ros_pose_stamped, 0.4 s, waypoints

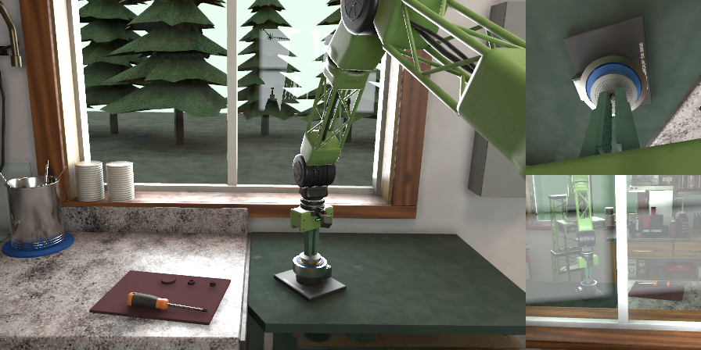R 902 -257 86, 0 0 -100, 1 100 0, 7. Base. Camera 69 490 581, 79 -56 -24, -57 -82 1
pose: {position: {x: 0.9022, y: -0.2567, z: 0.0862}, orientation: {x: 0.003, y: 1.000, z: -0.001, w: 0.000}}
gripper: {position: 0.0072}
base: {forward: 0.0000, left: 0.0000, turn_left: 0.000}

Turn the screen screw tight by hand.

pose: {position: {x: 0.9023, y: -0.2567, z: 0.0862}, orientation: {x: 0.328, y: 0.945, z: -0.001, w: 0.000}}
gripper: {position: 0.0036}
base: {forward: 0.0001, left: 0.0001, turn_left: 0.000}
